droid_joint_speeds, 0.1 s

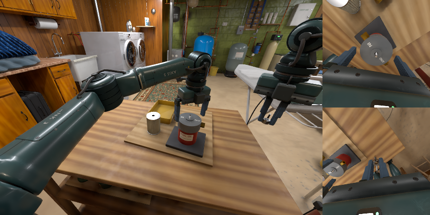R joints 123 35 -108 86 -63 95 -107, 486 -183 233, -1 0 -100, -43 -90 0, 17. L joints 98 10 -83 63 -87 101 -89, 545 36 160, 0 1 -100, 60 -80 -1, 110. Torso joints 254. Base. Camera 115 27 445, 82 26 -51, 30 -95 0

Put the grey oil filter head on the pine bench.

[0.00, 0.00, 0.00, 0.00, 0.00, 0.00, 0.00, 1.00, -0.16, 0.06, -0.08, 0.12, -0.09, -0.16, 0.04, 0.00, 0.000, 0.000, 0.000, 0.00]
